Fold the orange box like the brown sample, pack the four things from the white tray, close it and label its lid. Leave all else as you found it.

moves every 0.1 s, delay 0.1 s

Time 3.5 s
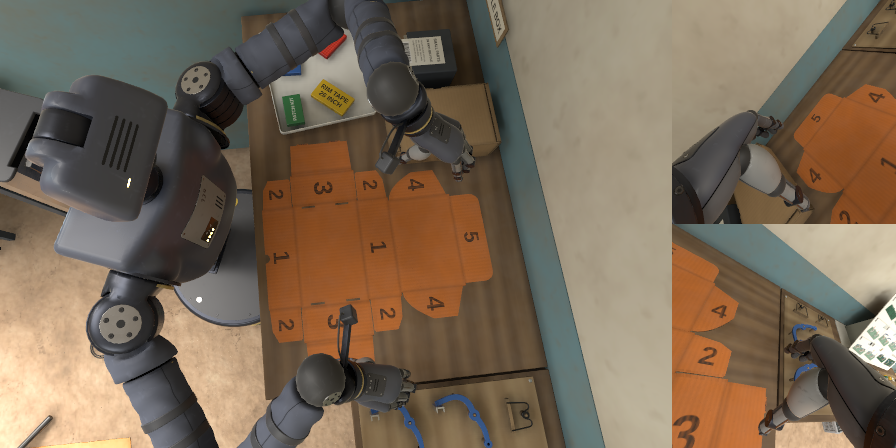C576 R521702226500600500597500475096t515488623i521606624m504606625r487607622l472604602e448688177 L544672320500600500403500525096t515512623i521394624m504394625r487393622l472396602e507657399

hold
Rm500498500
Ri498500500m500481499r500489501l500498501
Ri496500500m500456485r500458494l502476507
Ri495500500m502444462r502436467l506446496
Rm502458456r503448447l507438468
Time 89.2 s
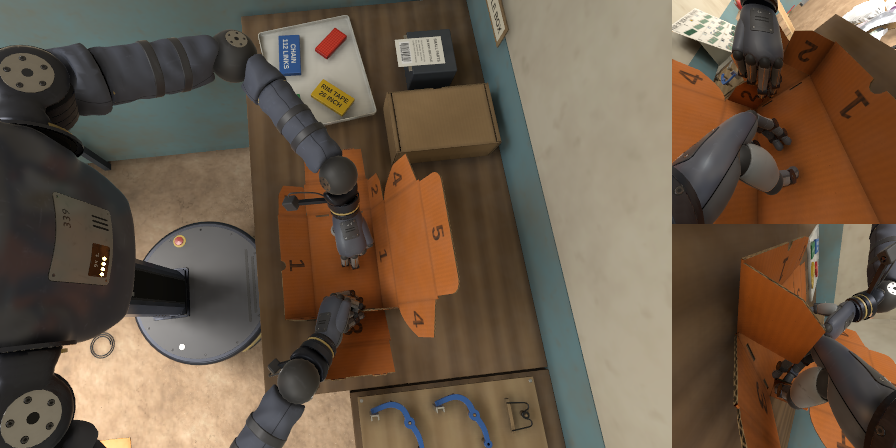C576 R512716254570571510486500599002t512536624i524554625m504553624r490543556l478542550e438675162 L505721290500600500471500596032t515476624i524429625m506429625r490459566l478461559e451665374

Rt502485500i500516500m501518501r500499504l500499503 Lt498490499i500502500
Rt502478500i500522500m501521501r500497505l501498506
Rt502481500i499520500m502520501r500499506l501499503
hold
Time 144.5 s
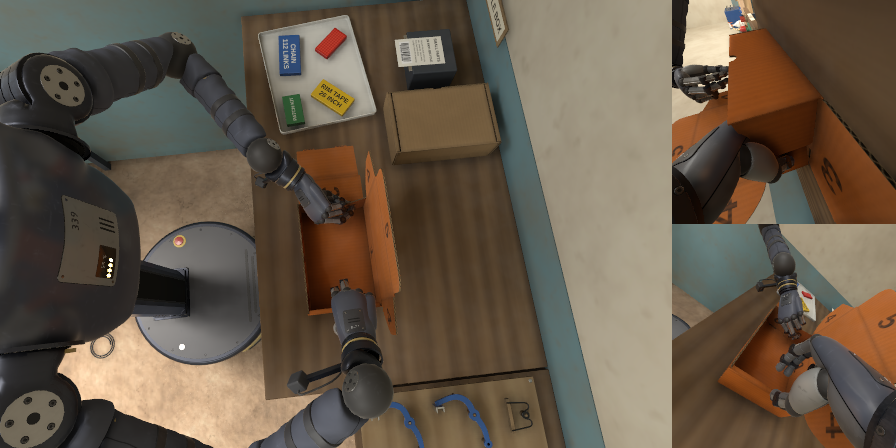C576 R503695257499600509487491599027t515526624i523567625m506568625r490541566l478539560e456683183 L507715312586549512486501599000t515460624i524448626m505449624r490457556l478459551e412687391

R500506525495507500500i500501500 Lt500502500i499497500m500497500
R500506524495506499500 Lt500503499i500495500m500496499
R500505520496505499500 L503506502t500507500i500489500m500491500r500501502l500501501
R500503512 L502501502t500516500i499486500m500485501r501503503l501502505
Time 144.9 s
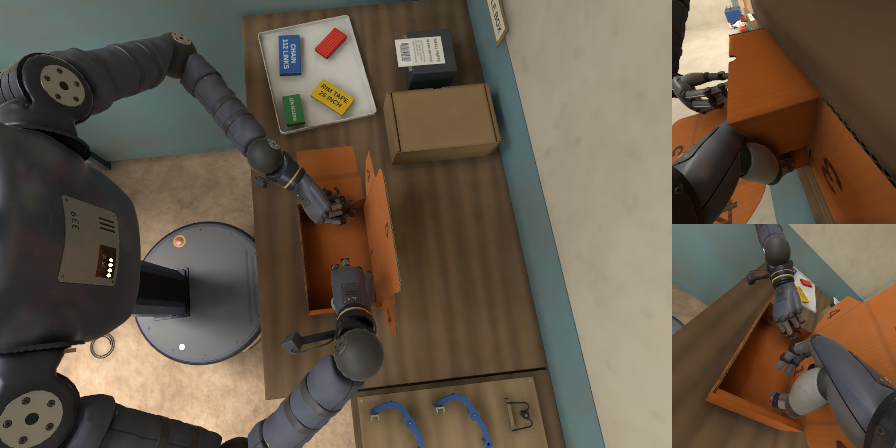C576 R503698266500600502495498600031t515524624i524570625m506570625r490541566l478539560e459683189 L507715312586549512486501599003t515463624i524445626m505446624r490457556l478459551e412687391

L501495502t500513500i499488499m501487501r500502506l500501504
L501488502t500507500r500501504l500501503
R500500499500500500500 L500481502l500501504
L498473504r500500502l501501504
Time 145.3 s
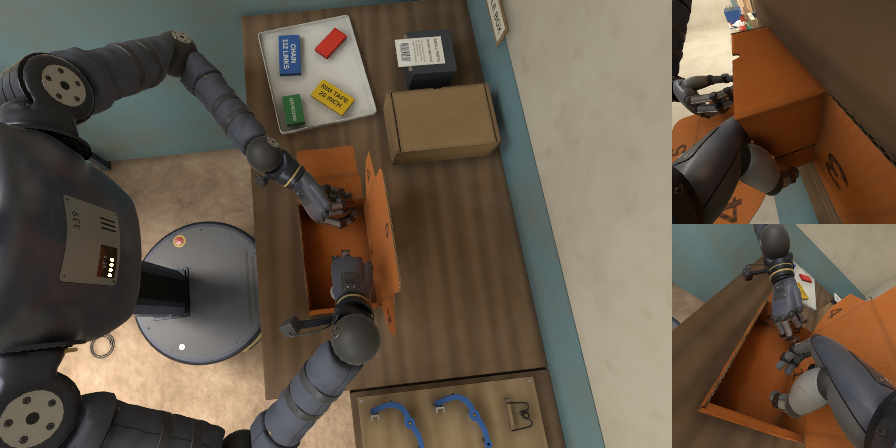C576 R503699269500600500498500600031t515524624i524570625m506570625r490541566l478539560e460684191 L507713313587548512486500599031t515477624i524431625m506431625r490460561l478460555e412686392

L496467507500500501500r500500502l501500504
L494466510499499506500r500500502l501500502
R500500500 L492470513497498511500r500500502
L492479513496498515500r500500502
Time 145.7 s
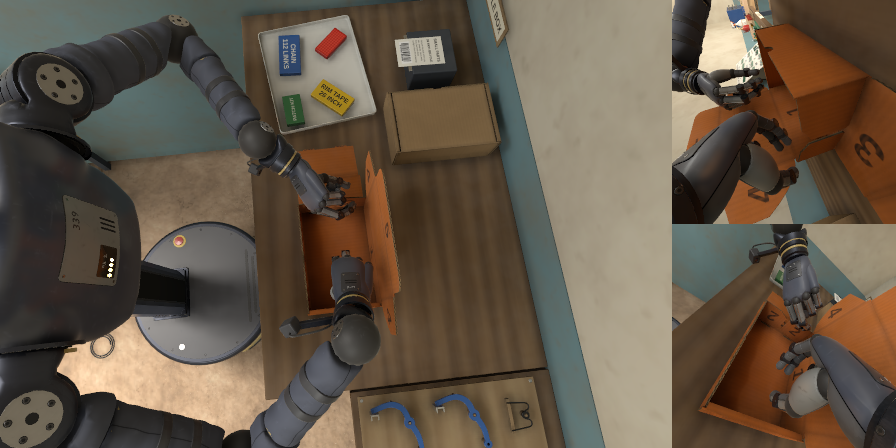C576 R503699269500600500498500600031t515524624i524570625m506570625r490541566l478539560e460684191 L505700316585550513485500599032t515477624i524430625m506430625r490460564l479461559e414679397

L493488513495497517500r500500502
L493493513495497518500
L494494513495497519500
L494494514495498519500
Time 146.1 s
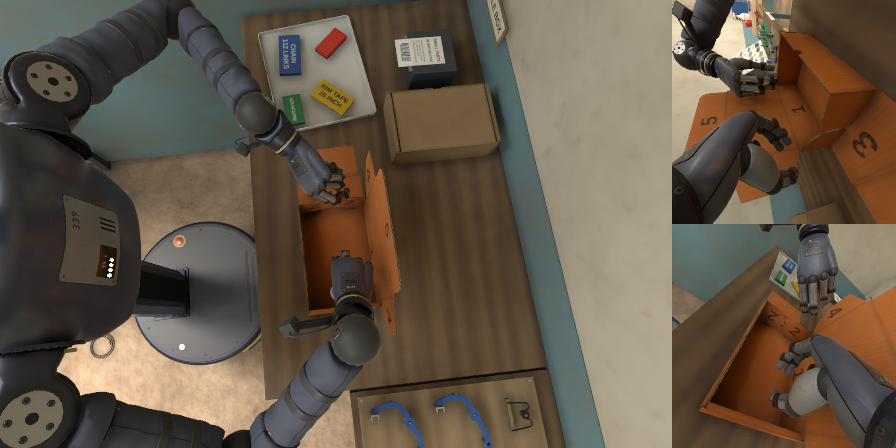C576 R503699269500600500498500600031t515524624i524570625m506570625r490541566l478539560e460684191 L501694321571570512481503598031t515477624i524430625m506430625r490460566l479461560e417668402

L494494513495498518500
L494495513495497518500
L494495513495497519500
L494495513495497518500
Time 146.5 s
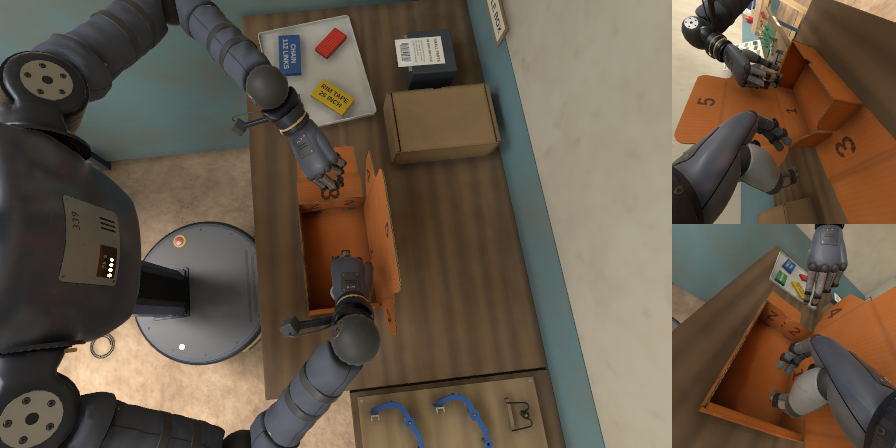C576 R503699269500600500498500600031t515524624i524570625m506570625r490541566l478539560e460684191 L498692327549587508476504597031t515477624i524430625m506430625r490460566l479461560e418661405

L495496512495498516500
L497498507497499510500
L499499502
hold
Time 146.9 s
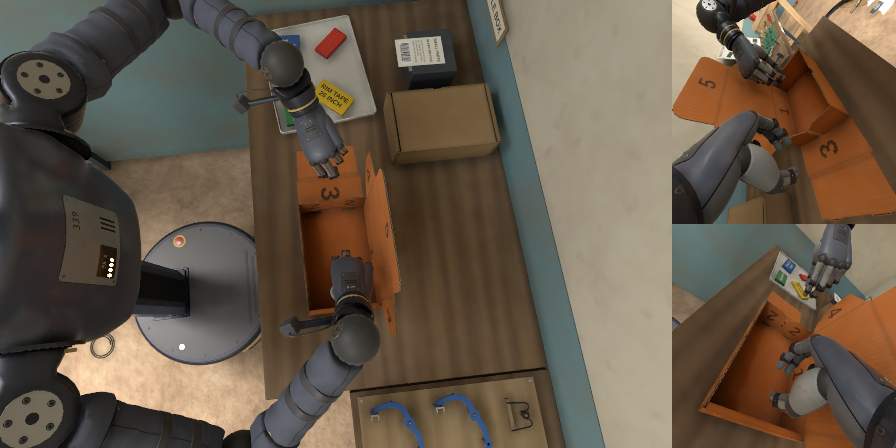C576 R503699269500600500498500600031t515524624i524570625m506570625r490541566l478539560e460684191 L495691331529596503472505596031t515477624i524430625m506430625r490460566l479461560e419658405

hold
hold
hold
R499499500 L499500499
hold
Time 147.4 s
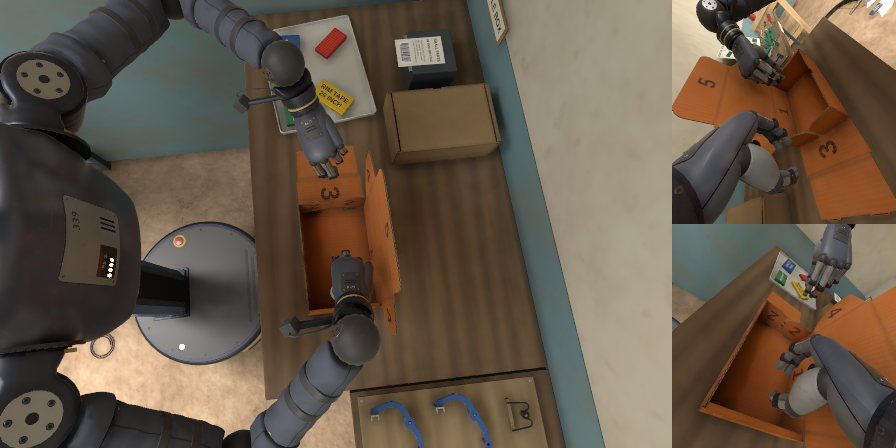C576 R503699269500600500498500600031t515524624i524570625m506570625r490541566l478539560e460684191 L495691331529596503472505596031t515477624i524430625m506430625r490460566l479461560e419658405

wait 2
Lt500501501i500499501
Lt500508502i499490503m499509494
Lt499521502i496478502m499522478
Lt500529499i494472499m500523462
